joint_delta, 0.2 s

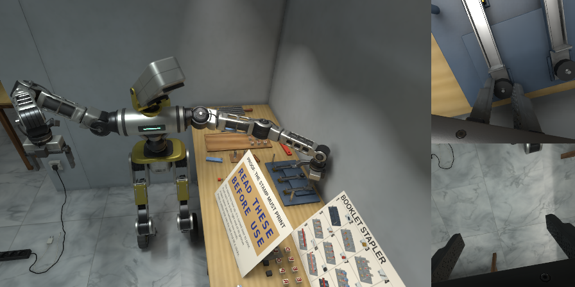R joints 3 124 20 112 130 -96 29, 317 -341 324, 0 0 -100, 0 100 0, 110. L joints 54 78 -51 33 83 -86 12, 301 735 53, 0 0 -100, -86 50 0, 23. Torso joints 366. Base. Camera 1097 106 1009, -77 14 -63, 16 99 4

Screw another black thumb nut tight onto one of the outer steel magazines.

L499499503497499500433515 B500500500
